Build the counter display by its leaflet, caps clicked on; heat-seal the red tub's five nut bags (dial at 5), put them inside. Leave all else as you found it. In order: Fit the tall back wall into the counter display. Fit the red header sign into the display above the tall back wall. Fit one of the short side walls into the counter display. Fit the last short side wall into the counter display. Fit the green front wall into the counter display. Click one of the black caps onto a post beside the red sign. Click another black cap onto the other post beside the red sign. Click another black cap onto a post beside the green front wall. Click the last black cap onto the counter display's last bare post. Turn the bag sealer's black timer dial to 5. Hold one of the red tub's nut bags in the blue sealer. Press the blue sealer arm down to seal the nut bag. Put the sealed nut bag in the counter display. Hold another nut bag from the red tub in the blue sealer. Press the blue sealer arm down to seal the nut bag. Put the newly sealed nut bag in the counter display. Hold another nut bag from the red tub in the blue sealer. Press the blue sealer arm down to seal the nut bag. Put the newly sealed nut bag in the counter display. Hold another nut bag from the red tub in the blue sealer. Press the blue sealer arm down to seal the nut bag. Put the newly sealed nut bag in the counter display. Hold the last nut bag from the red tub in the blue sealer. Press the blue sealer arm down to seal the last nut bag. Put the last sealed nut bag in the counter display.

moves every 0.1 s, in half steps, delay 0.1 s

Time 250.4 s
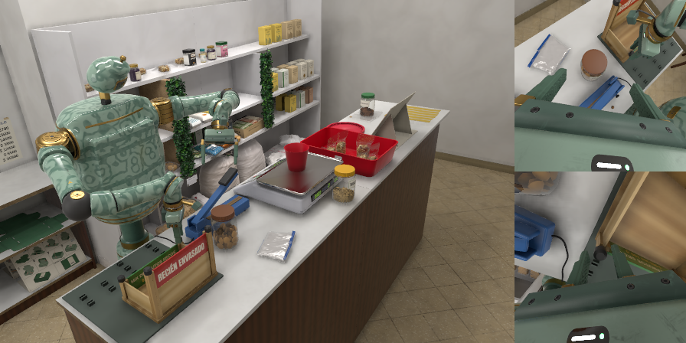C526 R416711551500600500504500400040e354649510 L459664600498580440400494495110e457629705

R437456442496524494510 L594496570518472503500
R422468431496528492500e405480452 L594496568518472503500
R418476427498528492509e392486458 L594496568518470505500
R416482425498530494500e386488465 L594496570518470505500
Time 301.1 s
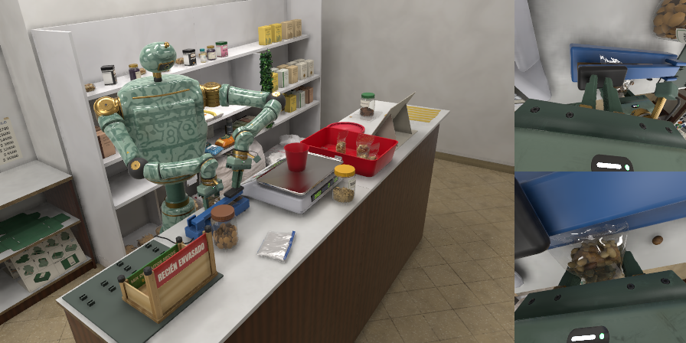C526 R437734633500600500438500422055e364680633 L464707635480595475435468431012e513637708

L487426483
L485426481
R500500500 L485422479
L487422483
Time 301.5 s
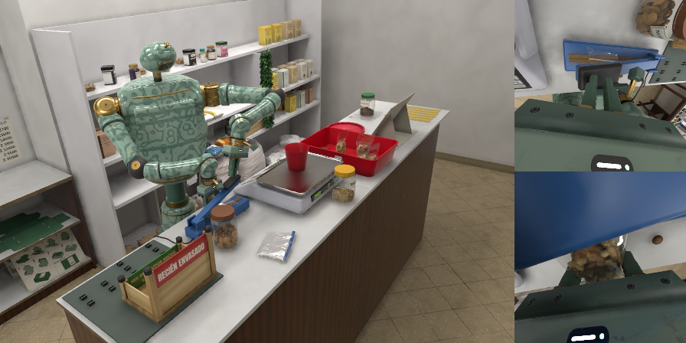C526 R437734633500600500438500422055e364680633 L461691631480595475435468431012e512630705

L491432487
L494450494
L496472496
L498488498
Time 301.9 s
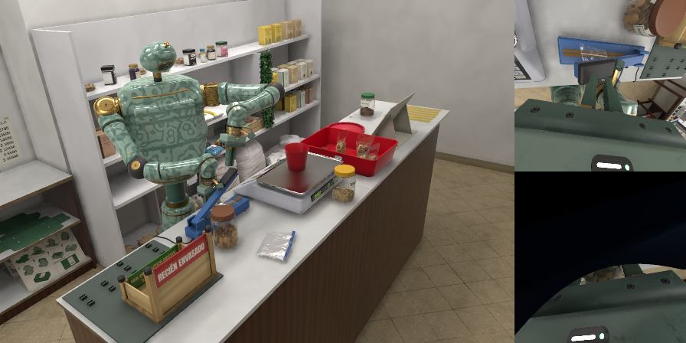C526 R437734633500600500438500422055e364680633 L460681630480595474435468431013e512626703

hold
hold
R483490515494500496500
R464480528489500487500
